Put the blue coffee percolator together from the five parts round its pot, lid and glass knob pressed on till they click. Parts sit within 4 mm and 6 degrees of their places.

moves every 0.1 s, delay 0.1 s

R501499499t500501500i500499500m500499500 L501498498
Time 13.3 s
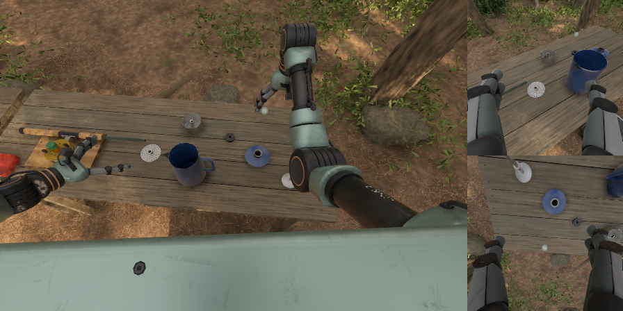C561 R539634374500600500400500495126t500425646i512574647m488574647e547602299 L399645331545550575581512443126t500575645i512426647m488426647e365567225

R502500498500501501500t500509500i500491500m500491500
R503502498501503502500t500512500i500488500m500488500
R506506496501506504500t500511499i500489499m500489499
R509510494502509506500t500508499i500490499m500490499
R512513492502513508500t500506500i500489500m500489500
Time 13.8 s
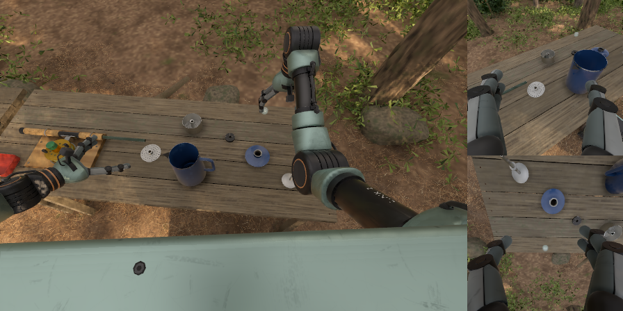C561 R540637373495600501400495503102t500439645i512559647m488559647e550605297 L399645331545550574581512443126t500575645i512426647m488426647e366567225

R514515490502516510500t500506500i500488500m500488500
R515516487502517511500t500506500i500488500m500488500
R515516485502517511500t500507500i500488500m500488500
R516514484501517510500t500508500i500488500m500488500
R516513483500518510500t500509500i500488500m500488500
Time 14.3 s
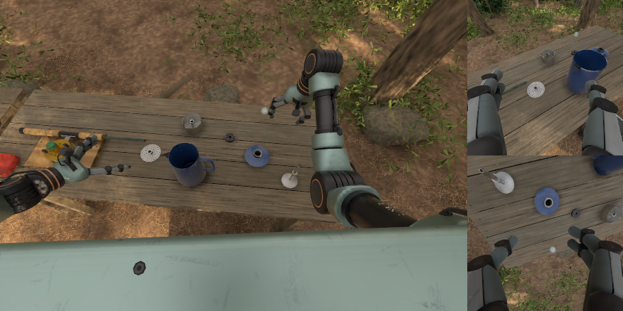C561 R546644368480598508407479528078t500448646i512543647m488543647e560612289 L399645331545550574581512443126t500575645i512426647m488426647e365567225

R516512482500518510500t500509500i500488500m500488500
R516512480499517510500t500509500i500488500m500488500
R516511478499517510500t500509500i500488500m500488500
R516510477498517510500t500512500i500495500m500495500
R516509475497518510500t500512500i500496500m500496500
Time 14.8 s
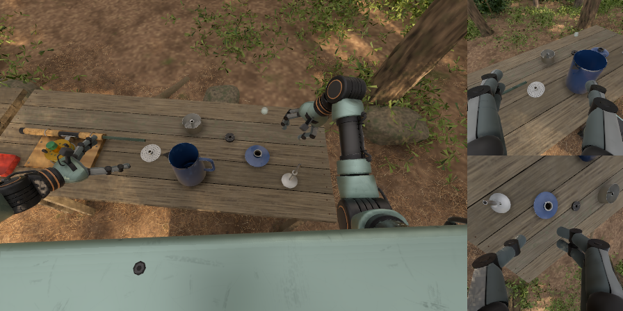C561 R553651358467593515425465556046t500462646i512525647m488525647e575618275 L399645331545550574581512443126t500575645i512426647m488426647e365567225

R516506474497517510500t500512500
R516506472496517510500t500503499i500496499m500496499
R515505472495517509500t500511496i500489497m500489497
R514506470494518509500t500503500i500498500m500498500
R512508470494517509500t500509498i500496499m500496499
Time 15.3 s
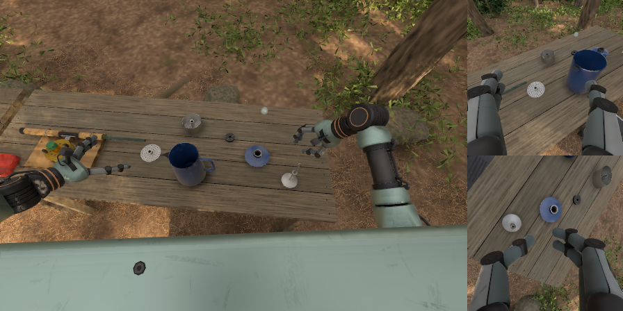C561 R561654345458588520453460578023t500477644i512517645m488517645e593618258 L399645331545550574581512443126t500575645i512426647m488426647e365567225

R509510473495516508500t500499502i500505502m500505502
R506510476496514508500
R504509481497511506500i500504501m500504501
R503506488498507504500
R501503494499504502500
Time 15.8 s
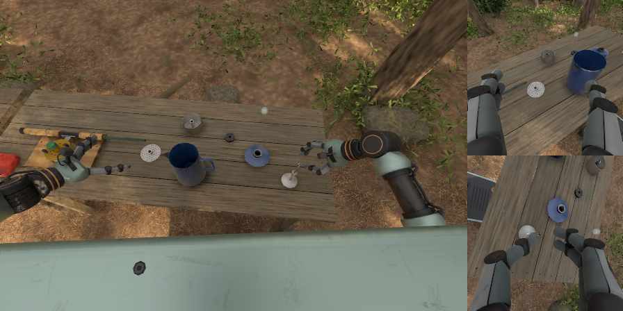C561 R564659334452584524478462590027t500477646i512521647m488521647e607611242 L399645331545550574581512443126t500575645i512426647m488426647e365567226

R501501497
R500500498
R501500499500500500500
hold
hold
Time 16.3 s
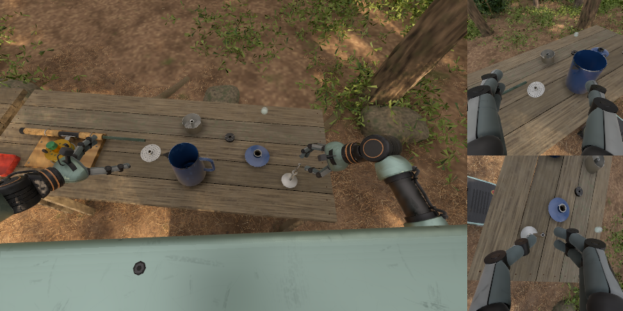C561 R564660333452584525481462591027t500477646i512522647m488522647e608610240 L399645331545550574581512443126t500575645i512426647m488426647e365567226

hold
R500499499
hold
R500498498
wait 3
R500501499t500501500
R499505499t500504499i500497499m500497499
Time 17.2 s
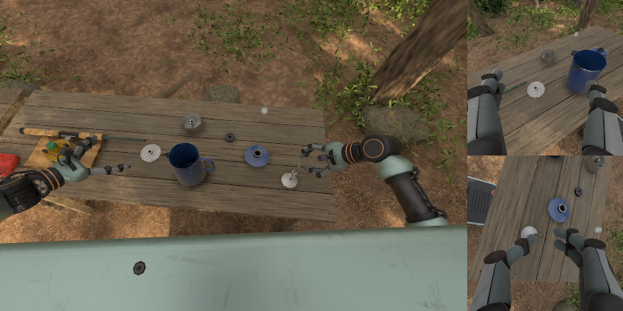C561 R564659333452584525481462591027t500477646i512522647m488522647e608610240 L399645331545550574581512443126t500575645i512426647m488426647e365567226

R498510500t500503500i500497500m500497500
R497514501t500503499
R496516501t500501500
R495516501t500503499i500498499m500498499
R496514500t500500501i500499500m500499500
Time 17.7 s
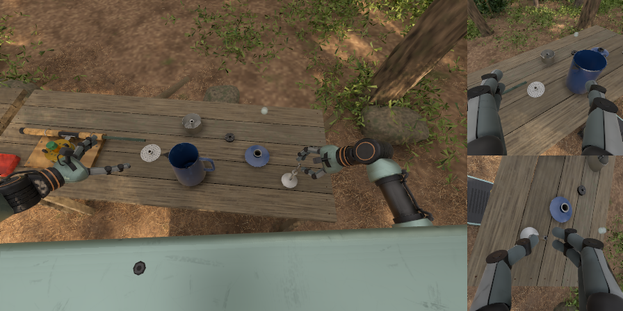C561 R562666333452584525481462591021t500481645i512519647m488519647e603614240 L399645331545550574581512443126t500575645i512426647m488426647e365567226

R498511500
R499506500
R500503500t500499500
hold
hold
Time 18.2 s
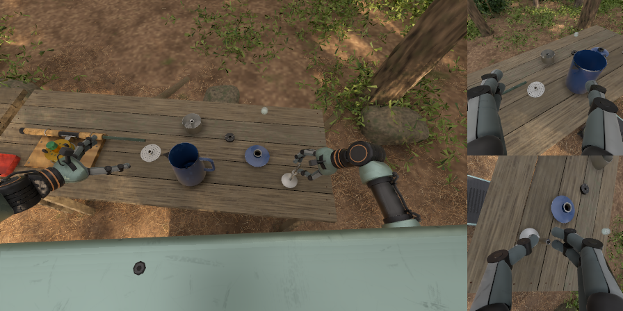C561 R561670334452584525481462591020t500481646i512518647m488518647e599616240 L399645331545550574581512443126t500575645i512426647m488426647e365567226

Rt500505500i500496500m500496500
Ri500495500m500495500
Rt500505500i500495500m500495500
Rt500505500i500495500m500495500
Rt500505500i500495500m500495500
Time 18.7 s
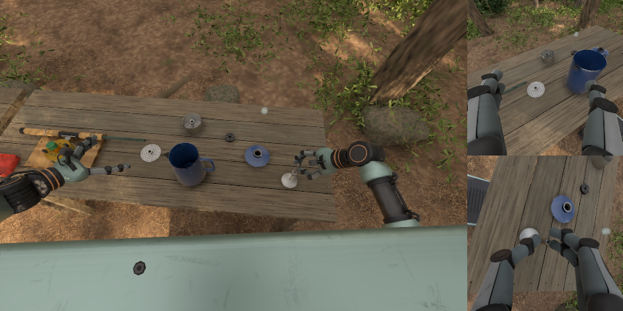C561 R561670334452584525481462591011t500486646i512513647m488513647e598616240 L399645331545550574581512443126t500575645i512426647m488426647e365567226

Rt500505500i500495500m500495500
Rt500501500i500495500m500499500
Ri500495500
Rt500504498i500499499m500496498
Rt500505498i500499499m500495498
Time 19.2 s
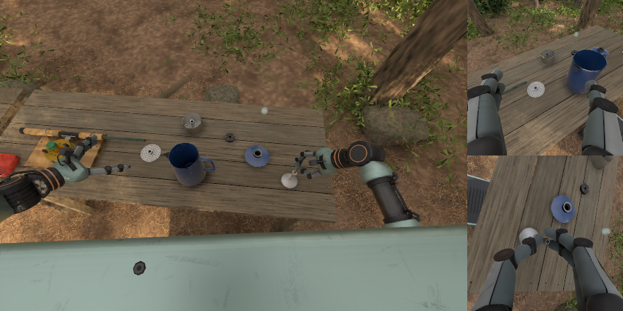C561 R561670334452584525481462591004t500488646i512506647m488512647e599616240 L399645331545550574581512443126t500575645i512426647m488426647e365567226

hold
hold
R500498499
R500495499
R500490499
R499486500500501500500
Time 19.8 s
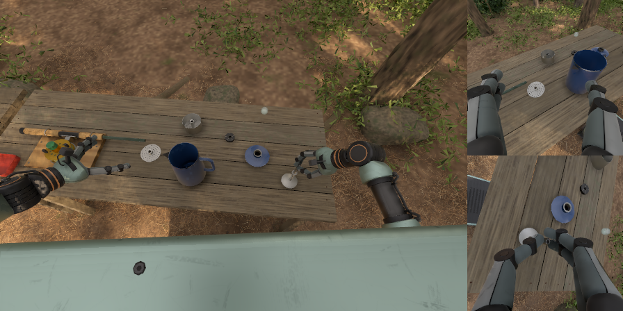C561 R561670334452584525481462591002t500490646i512506646m488511647e599616240 L399645331545550574581512443126t500575645i512426647m488426647e365567226

R497480501500502500500
R495474503500503500500
R492467505500504500500
R489461507500506501500
R487456509500508501500
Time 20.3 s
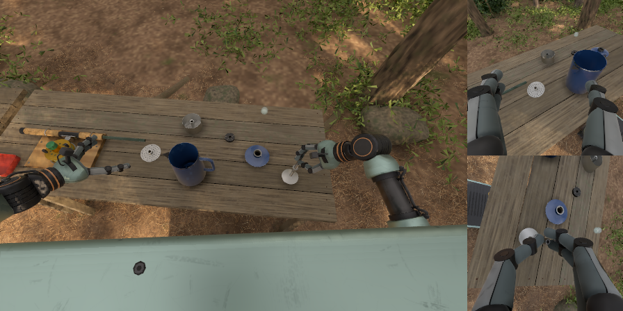C561 R559659335453584527485462591002t500490646i512506646m488511647e601615242 L399645331545550574581512443126t500575645i512426647m488426647e365567226

R485452510500509500500
R484452510500510500500
R483453510500510500500
R485458508500509500500
R488463507500508500500
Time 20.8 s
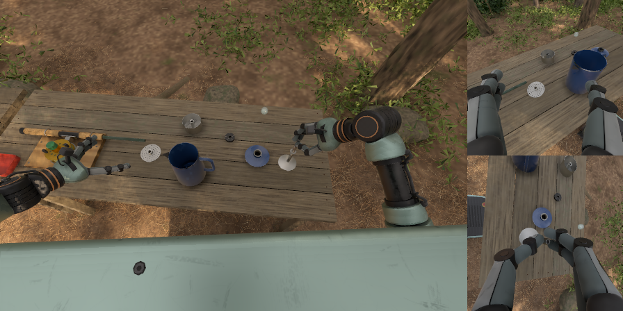C561 R551636341458584534500462593002t500490646i512506646m488511647e597617250 L399645331545550574581512443126t500575645i512426647m488426647e365567226

R491471505500507500500
R494476504500506501500
R496484502
R498490500501502500500
R500495499
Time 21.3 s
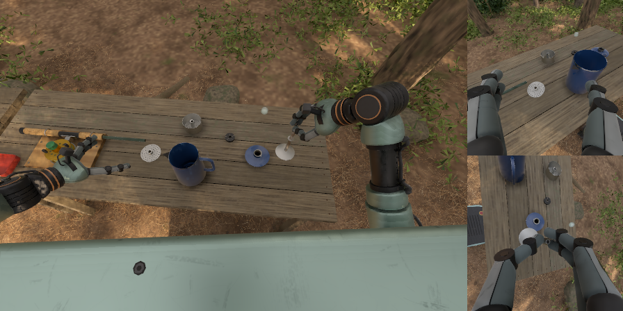C561 R546621344461584538511463592002t500490646i512506646m488511647e587620260 L399645331545550574581512443126t500575645i512426647m488426647e365567225

hold
hold
hold
hold
hold
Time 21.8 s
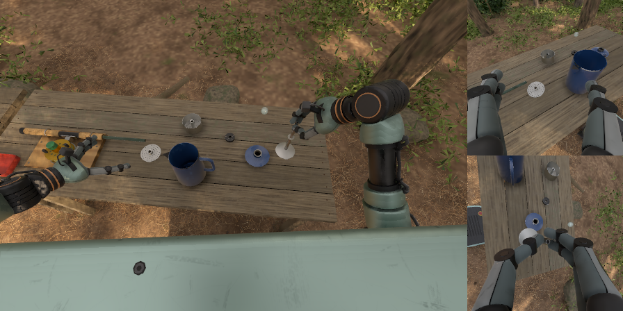C561 R546620344462584539511462592002t500490646i512506646m488511647e586620260 L399645331545550574581512443126t500575645i512426647m488426647e365567225

R502500499
hold
hold
hold
B500500503
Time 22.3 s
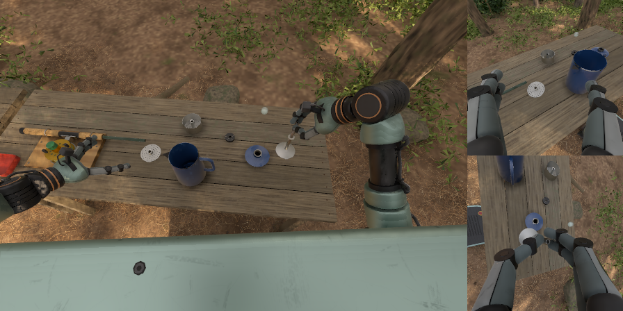C561 R546620344462584539511462592002t500490646i512506646m488511647e587620260 L399645331545550574581512443126t500575645i512426647m488426647e365567225

B500500511
B500500523
B500500536
B500500547
B500500557
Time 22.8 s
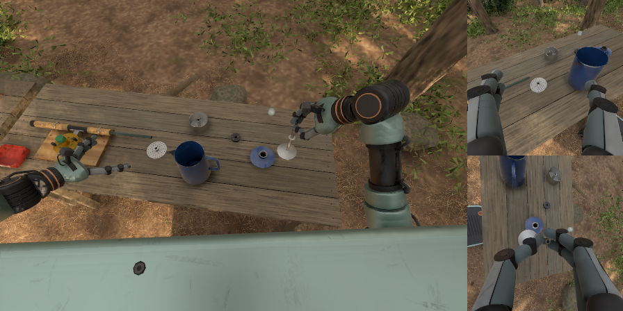C561 R546621344462584539511462592002t500490646i512506646m488511647e587620260 L399645331544550574581512443126t500575645i512426647m488426647e365567225

B500500566
B500500573
B500500576
B500500581
B500500583
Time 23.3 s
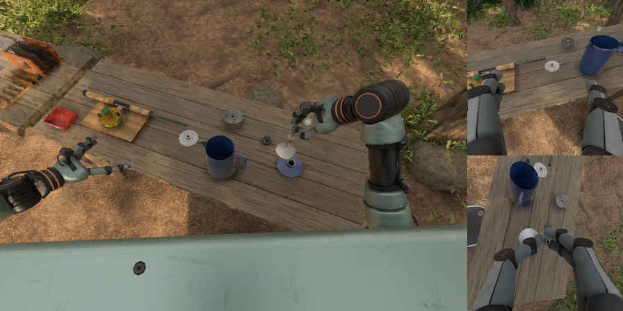C561 R547621344462584539511462592002t500490646i512506646m488511647e587620260 L399645331545550574581512443126t500575645i512426647m488426647e365567225

B500500580
B500500577
B500500572
B499500567
B499500556
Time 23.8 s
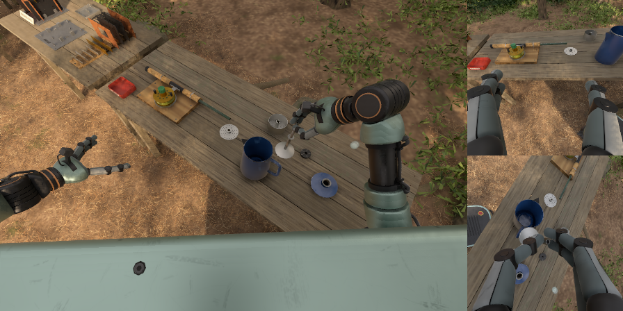C561 R547620344462584539511462592002t500490646i512506646m488511647e587620260 L399645331545550574581512443126t500575645i512426647m488426647e365567225

B500500546
B501500533
B500500521
B500500509
hold
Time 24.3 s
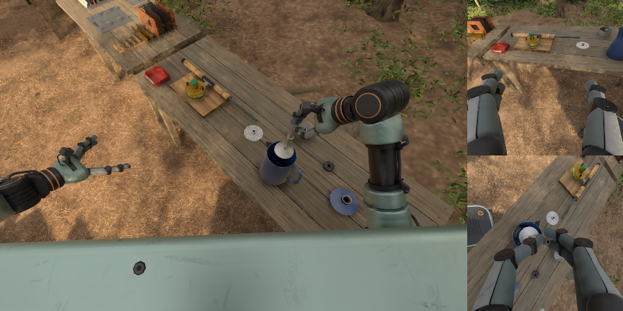C561 R547620344462584539511462592002t500490646i512506646m488511647e587620260 L399645331545550574581512443126t500575645i512426647m488426647e365567226

hold
hold
hold
hold
R501501499
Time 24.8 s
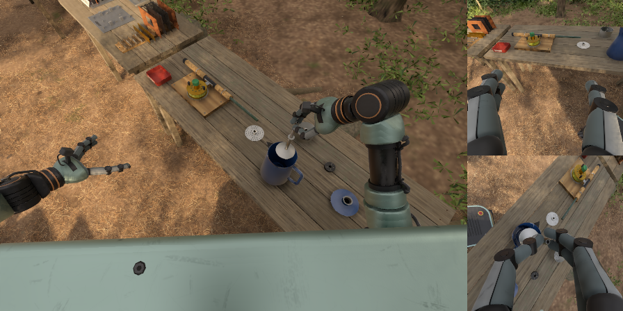C561 R546621344462584539511462592002t500490646i512506646m488511647e587620260 L399645331545550574581512443126t500575645i512426647m488426647e365567225

R501504499
R501510499
R500516499
R500525498
R500531498
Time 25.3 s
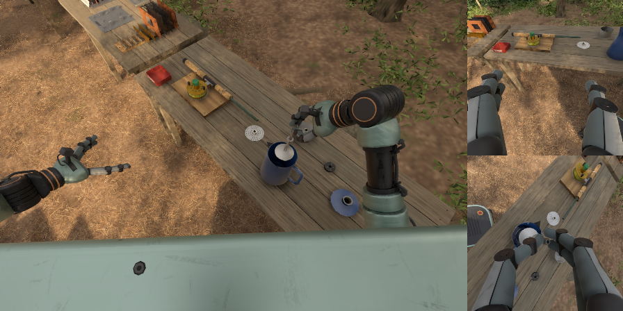C561 R546625344462584539511462592002t500490646i512506646m488511647e586620258 L399645331545550574581512443126t500575645i512426647m488426647e365567225

R500539498
R501542499
R501545499
R501546499
R501542499
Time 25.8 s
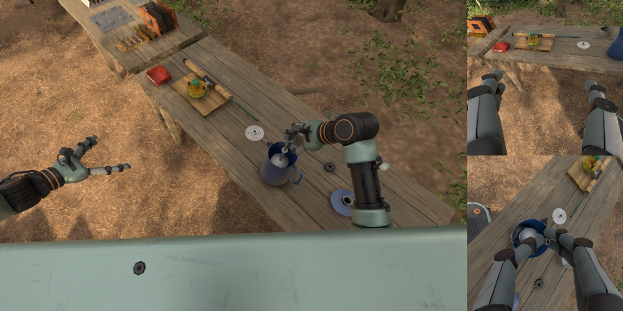C561 R546645344462584539511462592002t500490646i512506646m488511647e581623247 L399645331545550574581512443126t500575645i512426647m488426647e365567226

R501538499
R501532498
R501526499
R501520499
R501514499
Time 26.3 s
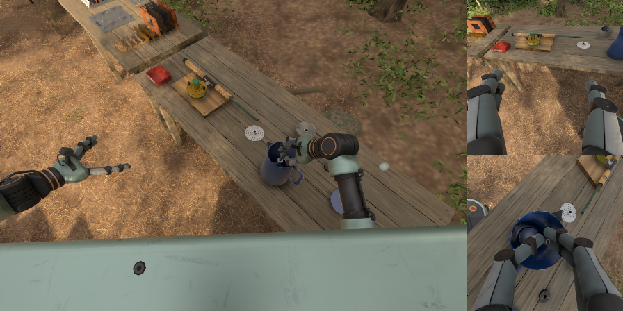C561 R546664344462584539511462592002t500490646i512506646m488511647e576624242 L399645331545550574581512443126t500575645i512426647m488426647e365567226

R501510499
R501507499
R501504499
hold
R501500499
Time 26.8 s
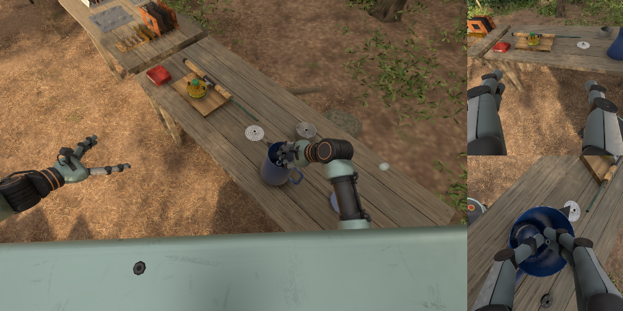C561 R546669344462584539511462592002t500490646i512506646m488511647e575624242 L399645331545550574581512443126t500575645i512426647m488426647e365567226

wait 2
R501499499t500502499m500497499
Rt500499500m500499500
Rt500498500i500502500m500502500
R501499499t500497500i500503500m500503500
Rt500496500i500505500m500504500
R501498499t500494500i500508501m500506500
R501497499i500508501m500503500
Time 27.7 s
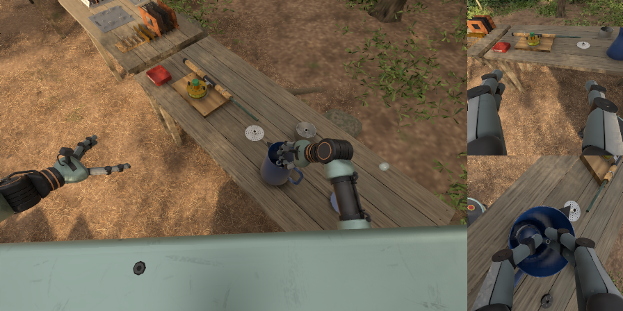C561 R546669344462584539511462592008t500486646i512509646m488514647e575625242 L399645331545550574581512443126t500575645i512426647m488426647e365567226

R501493499
R501485499
R502476499500501500500
R506474500501505501500
R510475501501508502500
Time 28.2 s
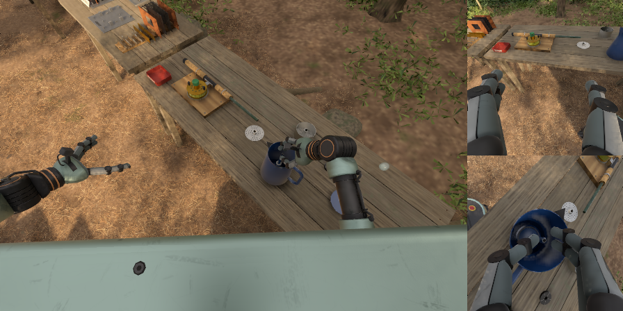C561 R546664344462584540512462592018t500482646i512516647m488517647e576624242 L399645331545550574581512443126t500575645i512426647m488426647e365567226

R515483501501512503500
R518489501502515504500t500497500i500504500m500503500
R521494502502518505500t500492500i500508500m500508500
R522497502502519505500
R523498502503519505500i500505500
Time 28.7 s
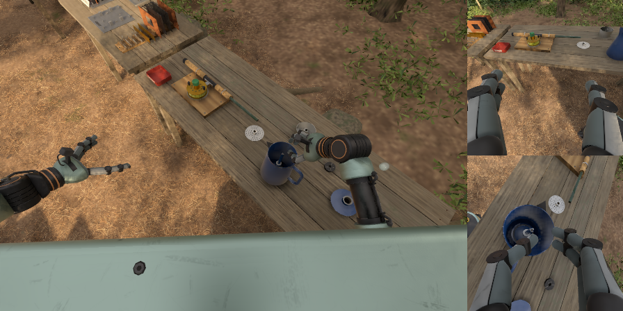C561 R554656345468581549534461586024t500479646i512520647m488520647e585622239 L399645331545550574581512443126t500575645i512426647m488426647e365567226

R522498501503518505500
R523498501503519505500
R524498501502519505500
R524498501502518505500
R524498502503518506500
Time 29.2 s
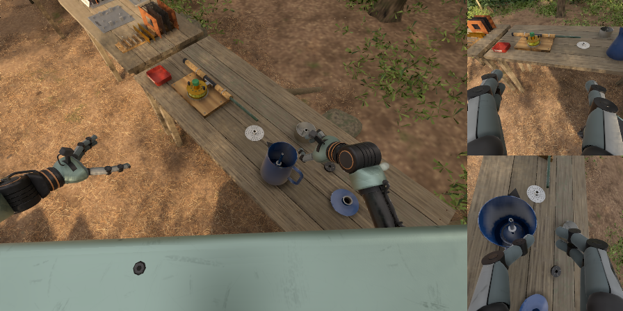C561 R565655347480576561563462568034t500474646i512525647m488525647e594618234 L399645331545550574581512443126t500575645i512426647m488426647e365567226

R524499502503519506500
R525499501502519506500
R525498501502518506500
R525498501503518506500
R525499500503518506500
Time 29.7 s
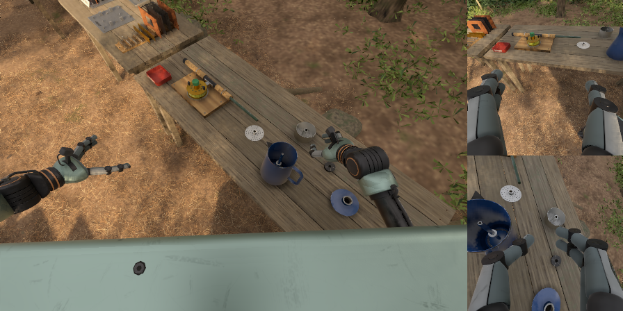C561 R578654349493572569585468542034t500474646i512525647m488525647e601614231 L399645331545550574581512443126t500575645i512426647m488426647e365567226

R525499500503519506500
R526499500503518507500
R526499500504518507500
R526499500504518506500
R526498500504518507500
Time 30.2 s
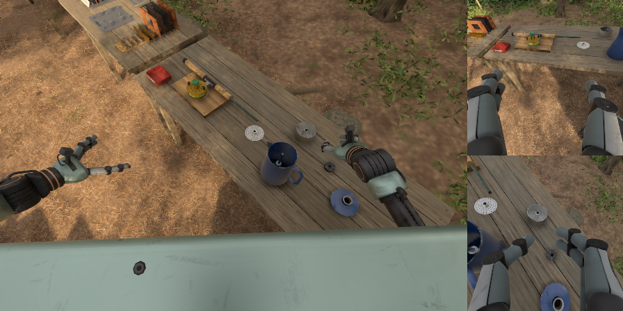C561 R591654350508568573597478511034t500474646i512525647m488525647e607610230 L399645331545550574581512443126t500575645i512426647m488426647e365567226

R526498500503518507500
R527498500503518507500
R527499500504518507500
R526499500504518506500
R523499499504516506500
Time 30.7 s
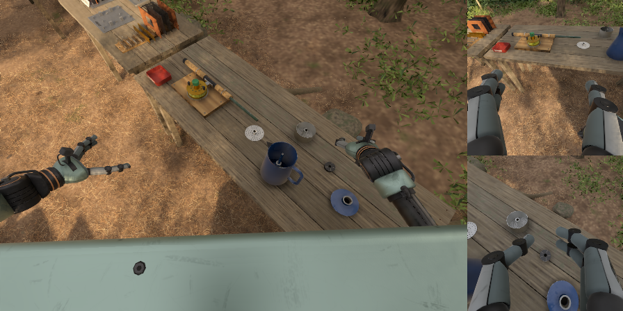C561 R607654350524566572597492475034t500474646i512525647m488525647e611606232 L399645331545550574581512443126t500575645i512426647m488426647e365567226

R520498499504514505500
R515499498503510504500
R509499498502506502500
R505499498501503501500
hold
